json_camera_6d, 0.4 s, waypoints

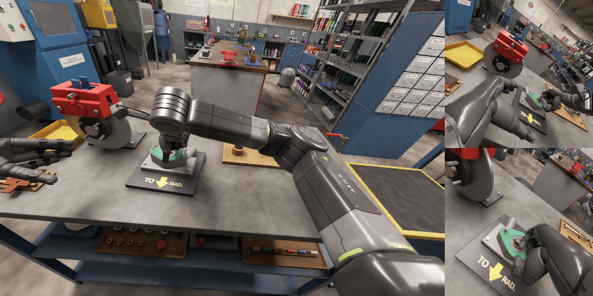R -168 26 500, -23 81 54, -9 -57 82, 6, tips 17 31 106, 18 61 108, 6 44 67, -10 41 59, -22 40 54. L -328 24 325, 82 13 56, 43 53 -74, 96, tips 15 12 123, 21 -106 124, 4 -106 125, -13 -107 122, -28 -104 102. Base. Head -26 28. Camera 436, 9 -78 -62
{"right": {"position": [-0.168, 0.026, 0.500], "rotation": [-0.968, -0.144, -0.206, -0.090, -0.566, 0.819], "gripper": 0.006, "thumb": [0.017, 0.031, 0.106], "index": [0.018, 0.061, 0.108], "middle": [0.006, 0.044, 0.067], "ring": [-0.010, 0.041, 0.059], "little": [-0.022, 0.040, 0.054]}, "left": {"position": [-0.328, 0.024, 0.325], "rotation": [0.389, -0.841, -0.377, 0.426, 0.527, -0.736], "gripper": 0.096, "thumb": [0.015, 0.012, 0.123], "index": [0.021, -0.106, 0.124], "middle": [0.004, -0.106, 0.125], "ring": [-0.013, -0.107, 0.122], "little": [-0.028, -0.104, 0.102]}, "base": [0.000, 0.000, 0.000], "head": [-0.449, 0.480]}

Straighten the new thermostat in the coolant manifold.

{"right": {"position": [-0.166, 0.003, 0.482], "rotation": [-0.968, -0.150, -0.199, -0.081, -0.566, 0.821], "gripper": 0.007, "thumb": [0.017, 0.031, 0.107], "index": [0.018, 0.064, 0.108], "middle": [0.006, 0.044, 0.068], "ring": [-0.010, 0.041, 0.060], "little": [-0.021, 0.040, 0.055]}, "left": {"position": [-0.328, 0.024, 0.325], "rotation": [0.388, -0.841, -0.376, 0.424, 0.526, -0.737], "gripper": 0.096, "thumb": [0.015, 0.012, 0.123], "index": [0.021, -0.106, 0.124], "middle": [0.004, -0.106, 0.125], "ring": [-0.013, -0.107, 0.122], "little": [-0.028, -0.104, 0.102]}, "base": [0.000, -0.001, 0.000], "head": [-0.449, 0.481]}
